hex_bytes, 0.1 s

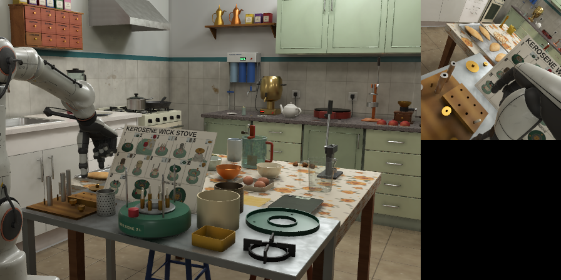R -400 336 1507, 0 100 1, 19 -1 98, 76, tips 22 -1 177, 22 131 178, 8 62 105, -14 57 93, -30 55 85. Base. Camera 483, 0 15 99, 100 -1 0

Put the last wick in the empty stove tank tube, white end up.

7D28068C78008008008F680184E8018017B9801800800800800800800800800800800800800
